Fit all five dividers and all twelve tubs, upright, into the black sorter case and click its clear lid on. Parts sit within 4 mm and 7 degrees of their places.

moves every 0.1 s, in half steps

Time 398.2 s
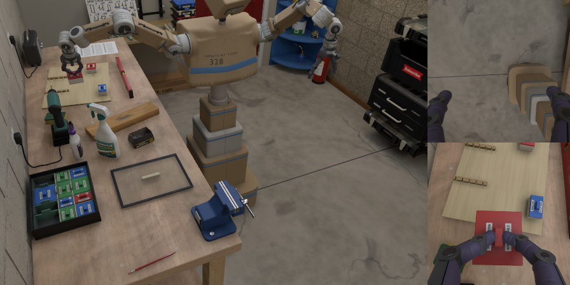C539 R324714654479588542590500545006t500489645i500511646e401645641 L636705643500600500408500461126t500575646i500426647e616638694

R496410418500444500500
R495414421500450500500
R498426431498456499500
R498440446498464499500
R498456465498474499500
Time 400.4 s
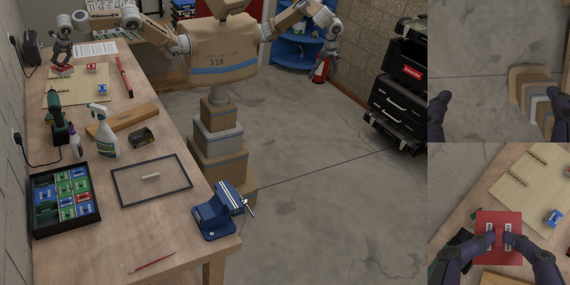C539 R324692629462588528558500581006t500489645i500511646e410639636 L637705640500600500408500461126t500575646i500426647e617638691

B521497500
B526496500
B530495500
B534495500
B536495500
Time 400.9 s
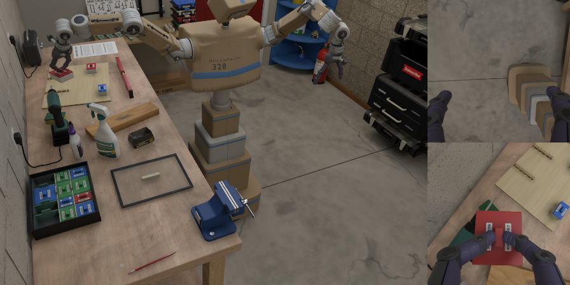C539 R327692615462588528558500581006t500489645i500511646e413639623 L640705627500600500408500461126t500575646i500426647e620638678

B540494500
R501494504 B543493500
B545493500
B548493500
B549493500
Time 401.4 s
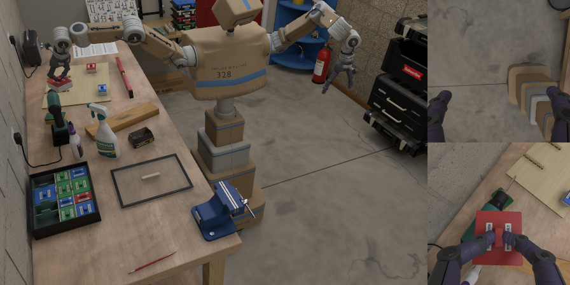C539 R333692594462588528559499581006t500489645i500511646e419639601 L646705605500600500408500461126t500575646i500426647e626638657

B551493500
B551492500
B554492500
B554492500
B552492500
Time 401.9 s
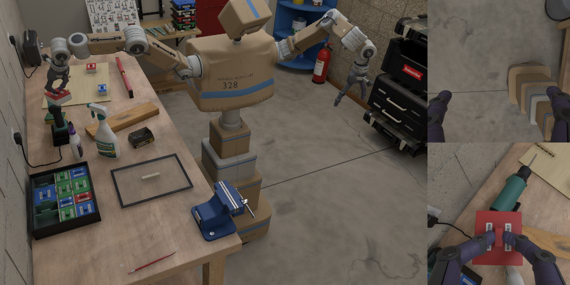C539 R340692568462588528559499581006t500489645i500511646e426639575 L653705579500600500408500461126t500575646i500426647e633638631

B552492500
B552492500
B550493500
B549493500
B546493500
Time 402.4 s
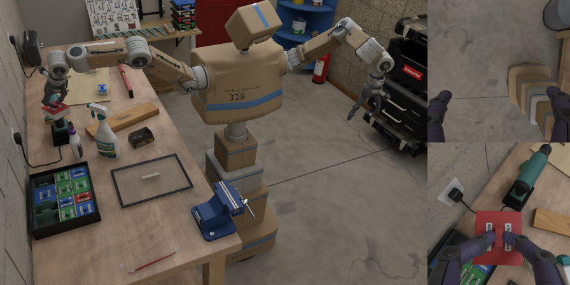C539 R346692542462588528559499581006t500489645i500511646e432639550 L660705554500600500408500461126t500575646i500426647e640638606

B543493500
B541494500
B539494500
B535495500
B531495500
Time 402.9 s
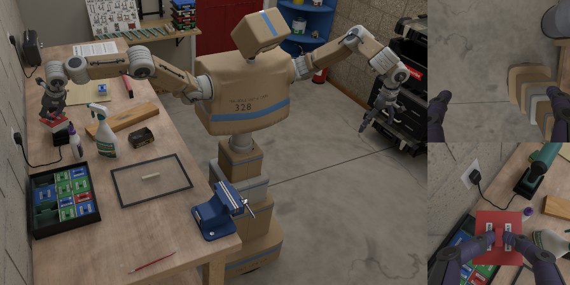C539 R351692523462588528559499581006t500489645i500511646e437639530 L665705534500600500408500461126t500575646i500426647e645638586

B528496500
B524496500
B519497500
B515498500
B510499500
